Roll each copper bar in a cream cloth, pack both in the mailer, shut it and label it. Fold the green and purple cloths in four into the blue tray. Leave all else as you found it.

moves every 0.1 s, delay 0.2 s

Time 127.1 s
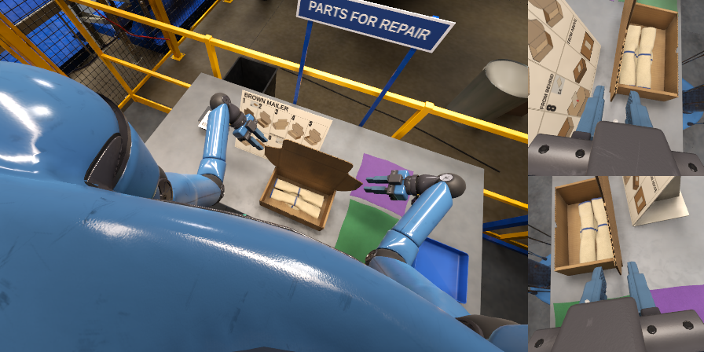C567 R596683321435571528541501591031e578643248 L501683364565571471459500409031e458643301

R490510504 L509510496
R493506503 L506506497501500500500
R497503501
hold
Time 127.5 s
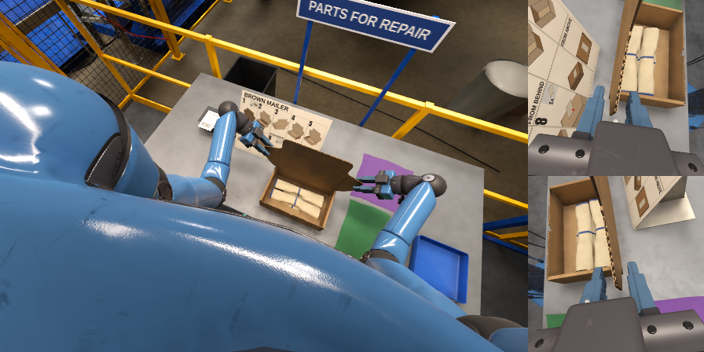C567 R590689324435571529540500591031e575644248 L506689362565571471459500409031e459644299

hold
R500499500500500500476 L500500500500500500476
hold
R500500500
hold
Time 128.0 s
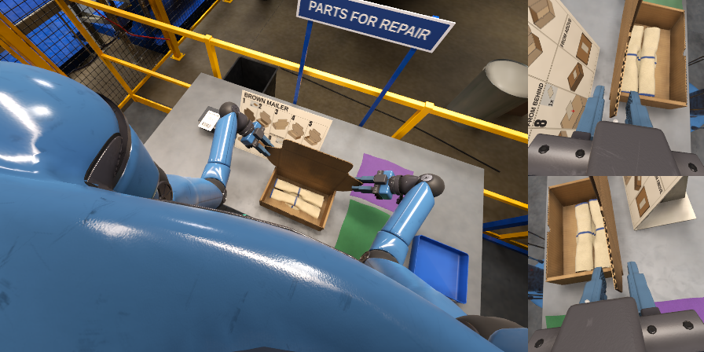C567 R590689324435571529541500591031e575644248 L506689361565571472459501409031e460644299

hold
hold
L500499500500500500497
hold
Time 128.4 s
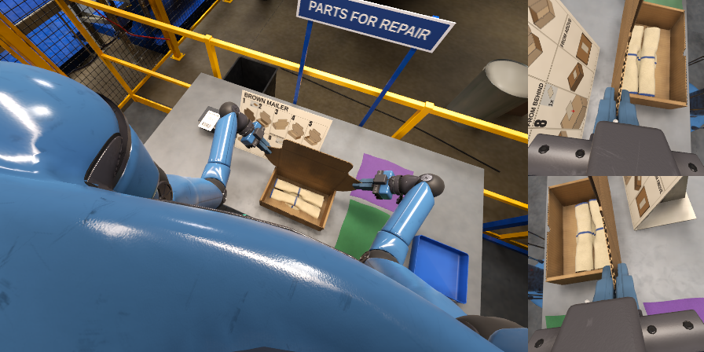C567 R590690324435571529541500591007e575644248 L507689361565571472459501409007e460644299

R500499500500500500497
hold
hold
hold
hold
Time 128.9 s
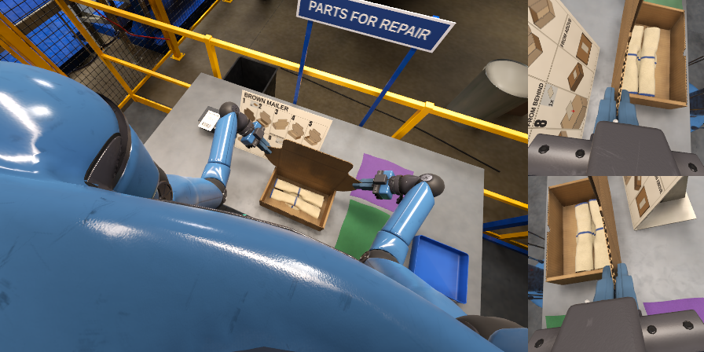C567 R590689324435571529541500591006e575644248 L506689361565571472459501409006e460644298

hold
hold
R500498499
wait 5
R500499499500503500503 L499500498500497500503
R499499498500506500500 L498500497500494500500
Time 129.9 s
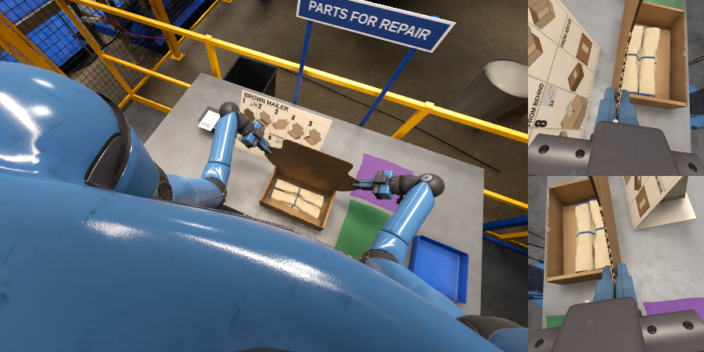C567 R590689324435571529541500591006e575644247 L507689361565571472459501409006e459644299

R498498496501509499500 L497499495499491500500
R497499494501512499500 L497499494499488500500
R496500494500514500500 L497500493500486500500
R496500495500514501500 L498500494500486500500
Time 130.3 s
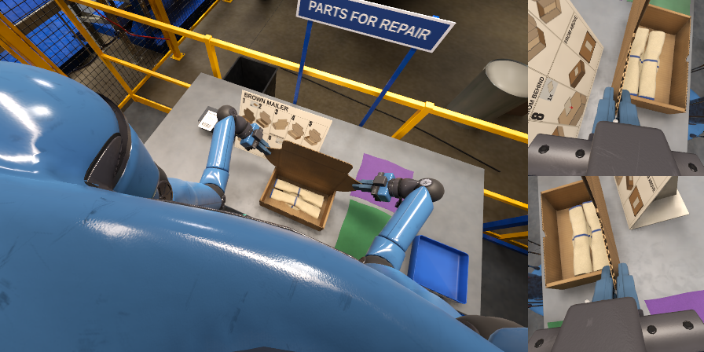C567 R589689323439571536550499587008e572645244 L506689360567571478469500405008e459646294

R496500495500513500500 L499500494500487500500
R496500495500513500497 L500500494500487500497
R496500496500514500500 L500500494500486500500
R495500496500514500500 L500499493500486499500
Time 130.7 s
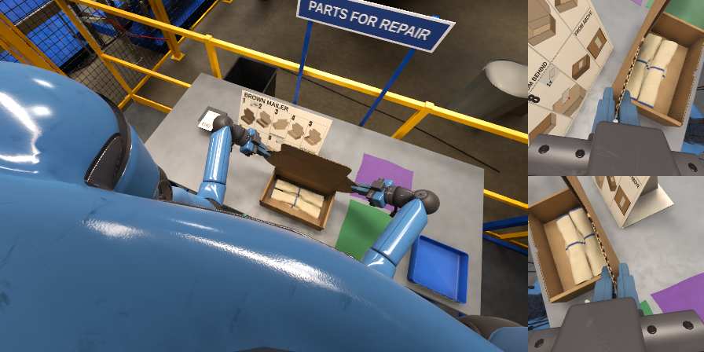C567 R588689321448571548567499574009e565648236 L505689358570571493490500401009e457648284

R494500495500514500500 L501500493500486499500
R494500496500514500500 L501500493500486500500
R494500497500513500500 L502500493500487500500
R494500498500513500500 L502499494500487500500
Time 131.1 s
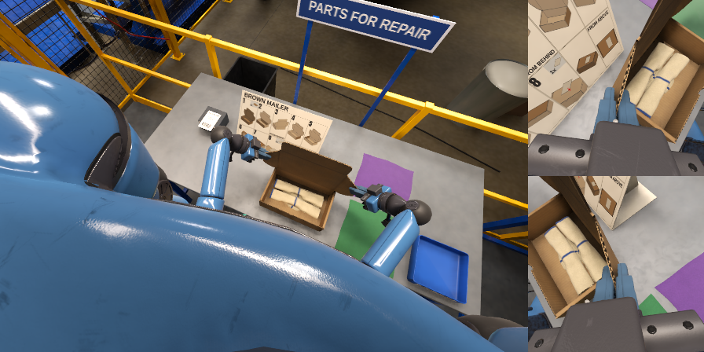C567 R586689319460571558582499558007e557649227 L505689355570571508512500401006e457649272

R494500498500514500500 L503499494500486500505
R494500498500514500505 L503499494500486500500
R493500498500513500500 L503500494500487500500
R493500498500513500500 L503500494500487500497
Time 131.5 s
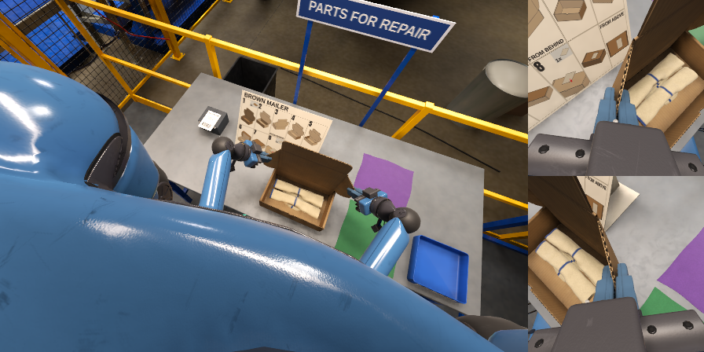C567 R584689318473571565592499539007e550649219 L505689353567571523532500405007e455649261

R493500499500513500500 L504500494500486500500
R494500499500514500506 L504500494500486500500
R494501499500514500497 L504500494500487500506
R493501499500513500500 L504500495501487500500
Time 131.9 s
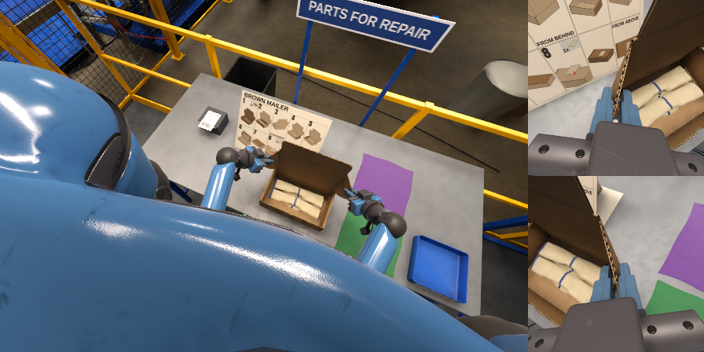C567 R581689317486571569598500520013e545648211 L507689350560571536552500414012e452648253

R493501499500513500500 L505500495501487500500
R493500500500514500500 L505500495500486500500
R493500501500514500500 L505500496500486500500
R494500501500513499500 L505500496500487500500
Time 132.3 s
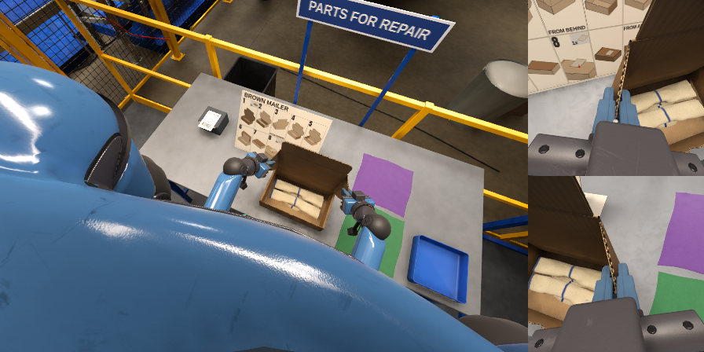C567 R579689317501571570600500498008e544646204 L508689348552571548568500427008e447646247

R494501501500513499500 L505500496500487500500
R494501502500513500500 L506500497500486500500
R494500502500513500500 L506500497500486500500
R494500502500514500500 L506500497500487500500
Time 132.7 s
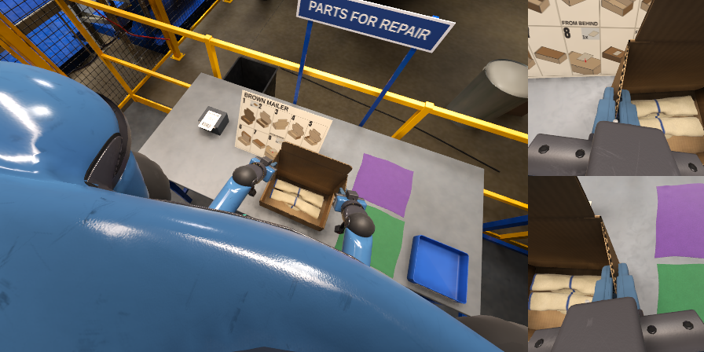C567 R576689317516571569597500478008e548645199 L510689347541571558582500443008e441645247

R494500503500514500500 L506500497500487500500
R494500503499514500500 L506500498500486500500
R494500504499514500500 L506500498500486501500
R495500504500513500500 L506500498500487501500
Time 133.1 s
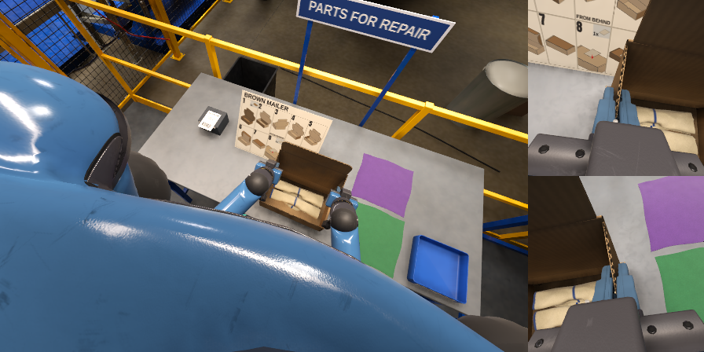C567 R574689318530571564590500457008e553646200 L512689345528571565592499461008e438645251

R495500504500513500500 L507501498500487500500
R495500504500513500500 L507500499500486500500
R496500504500512499500 L506500499500488500500
R496500503499511499500 L505500500500490500500
